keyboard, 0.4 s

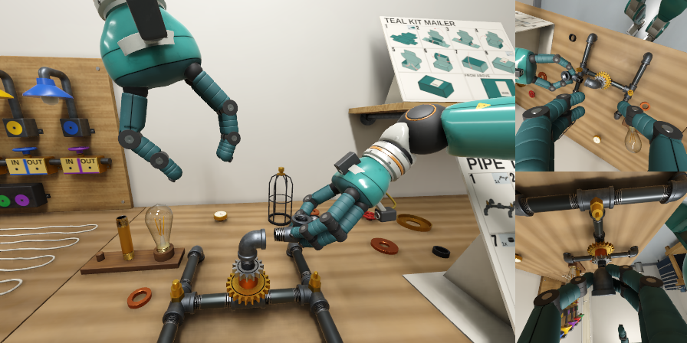R 68 164 271, -76 65 -9, 8 -5 -100, 15, tips 0 -17 145, 12 14 146, -12 16 147. L -71 43 230, 30 95 9, -88 31 -37, 46, tips 0 32 145, 12 -31 146, -12 -31 147. Base. Head 14 15. Camera 315, 0 25 97, 100 0 0

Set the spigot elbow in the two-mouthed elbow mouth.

R> x14 L> a9 f27 w9 i8 e42 j10
